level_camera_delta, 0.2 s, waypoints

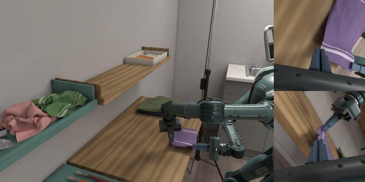R 311 672 1031, -95 7 29, 3 -94 33, 3. L 192 655 1071, 16 97 20, 99 -14 -9, 3. Base. Camera 1509, 0 33 94, 100 -1 0

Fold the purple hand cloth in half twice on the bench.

R502488507484502505497 L502488506497491502503
